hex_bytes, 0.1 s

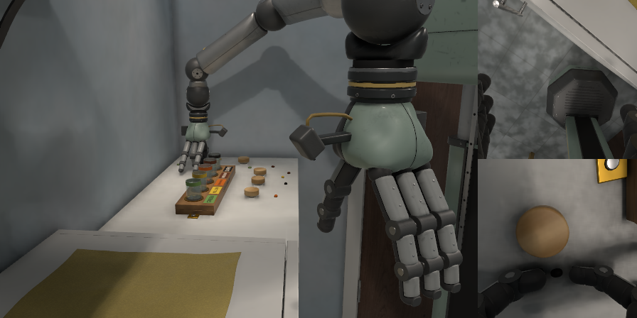R -134 360 1330, -1 100 -5, -25 -5 -97, 20, tips 0 -19 128, 23 102 129, 0 18 131, -23 103 129. L 129 190 391, 0 100 0, -41 0 91, 126, tips 0 76 145, 23 -74 147, 0 -74 147, -23 -74 147. Base. Camera 360, 0 25 97, 100 2 0

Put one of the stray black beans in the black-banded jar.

800800800800800800EAC8008147FF8008008008007ED800800800800800800800800800800000800800800800800800800800800800800800800800800
